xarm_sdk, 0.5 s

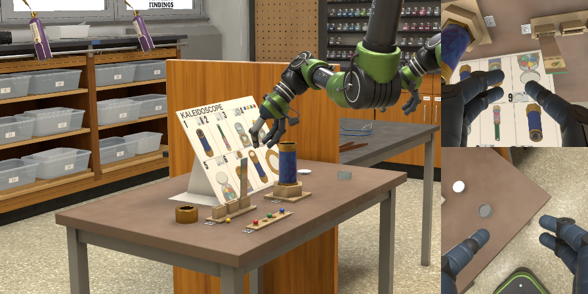R 409 -429 238, 46 -29 -84, -61 -79 -7, 58, tips 0 -38 146, 12 37 146, -12 37 146. L 574 32 187, 44 -8 -89, 18 98 0, 24, tips 0 21 146, 12 -20 146, -12 -20 147. Base. Camera -581 1553 540, 64 -74 -19, -76 -65 -2
right.set_servo_cartesian([409.3, -429.1, 238.0, -175.3, -32.6, -40.4])
right.set_gripper_position(389)
right.move_thumb(0.0, -38.2, 145.5)
right.move_index(11.5, 36.6, 146.5)
right.move_middle(-11.5, 36.6, 146.5)
left.set_servo_cartesian([573.7, 32.1, 186.6, -180.0, 26.8, 169.5])
left.set_gripper_position(161)
left.move_thumb(0.0, 21.0, 145.7)
left.move_index(11.5, -20.2, 146.4)
left.move_middle(-11.5, -19.8, 147.0)
base.move(0.0, 0.0, 0.0)

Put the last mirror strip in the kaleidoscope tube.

right.set_servo_cartesian([409.3, -429.0, 238.2, -175.4, -32.7, -40.3])
right.set_gripper_position(393)
right.move_thumb(0.0, -38.6, 145.0)
right.move_index(11.5, 37.1, 146.5)
right.move_middle(-11.5, 37.1, 146.5)
left.set_servo_cartesian([572.7, 68.5, 184.1, -200.5, 23.1, 123.5])
left.set_gripper_position(162)
left.move_thumb(0.0, 20.8, 145.6)
left.move_index(11.5, -19.4, 146.3)
left.move_middle(-11.5, -19.8, 146.9)
base.move(-0.1, 0.1, 0.0)
